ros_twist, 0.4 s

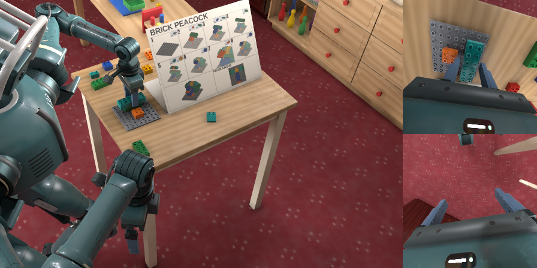R 382 -167 213, 0 0 -100, 0 100 0, 110. L 229 417 47, -1 0 -100, -61 79 1, 45. Base. Camera 523 -663 1077, -3 68 -74, 99 10 6

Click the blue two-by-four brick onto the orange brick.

right_twist: {linear: {x: 0.000, y: 0.000, z: 0.000}, angular: {x: 0.00, y: 0.00, z: 0.00}}
right_gripper: {position: 0.110}
left_twist: {linear: {x: -0.095, y: 0.052, z: 0.071}, angular: {x: -0.02, y: 0.02, z: -0.44}}
left_gripper: {position: 0.051}
cmd_vel: {linear: {x: 0.000, y: 0.000}, angular: {z: 0.000}}
